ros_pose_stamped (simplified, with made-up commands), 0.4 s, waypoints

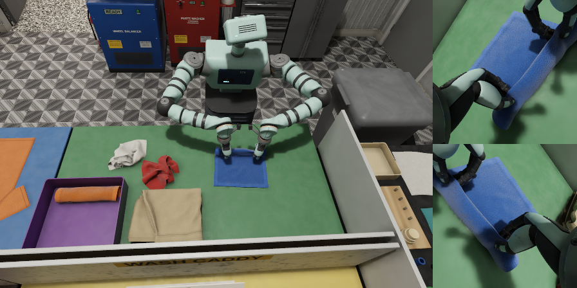R 502 -52 851, -45 0 -89, 88 14 -45, 10, tips 13 28 105, 18 50 105, 4 50 105. L 503 98 850, -46 1 -89, -88 17 45, 9, tips 13 -29 105, 17 -50 105, 3 -50 105. Base. Camera 1237 -173 1953, -58 5 -81, 2 100 5
right_pose: {position: {x: 0.5024, y: -0.0520, z: 0.8512}, orientation: {x: -0.636, y: -0.735, z: 0.151, w: 0.178}}
right_gripper: {position: 0.0095}
right_thumb: {thumb_x: 0.0132, thumb_y: 0.0278, thumb_z: 0.1047}
right_index: {index_x: 0.0176, index_y: 0.0500, index_z: 0.1052}
right_middle: {middle_x: 0.0039, middle_y: 0.0499, middle_z: 0.1048}
left_pose: {position: {x: 0.5026, y: 0.0977, z: 0.8498}, orientation: {x: 0.627, y: -0.742, z: -0.154, w: 0.178}}
left_gripper: {position: 0.0085}
left_thumb: {thumb_x: 0.0128, thumb_y: -0.0288, thumb_z: 0.1046}
left_index: {index_x: 0.0173, index_y: -0.0496, index_z: 0.1049}
left_middle: {middle_x: 0.0033, middle_y: -0.0503, middle_z: 0.1051}
base: {forward: 0.0000, left: 0.0000, turn_left: 0.000}

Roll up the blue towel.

right_pose: {position: {x: 0.5198, y: -0.0525, z: 0.8440}, orientation: {x: -0.618, y: -0.714, z: 0.211, w: 0.251}}
right_gripper: {position: 0.0066}
right_thumb: {thumb_x: 0.0132, thumb_y: 0.0294, thumb_z: 0.1042}
right_index: {index_x: 0.0175, index_y: 0.0485, index_z: 0.1046}
right_middle: {middle_x: 0.0040, middle_y: 0.0484, middle_z: 0.1043}
left_pose: {position: {x: 0.5203, y: 0.0981, z: 0.8431}, orientation: {x: 0.609, y: -0.721, z: -0.217, w: 0.248}}
left_gripper: {position: 0.0070}
left_thumb: {thumb_x: 0.0126, thumb_y: -0.0303, thumb_z: 0.1041}
left_index: {index_x: 0.0171, index_y: -0.0494, index_z: 0.1049}
left_middle: {middle_x: 0.0033, middle_y: -0.0495, middle_z: 0.1049}
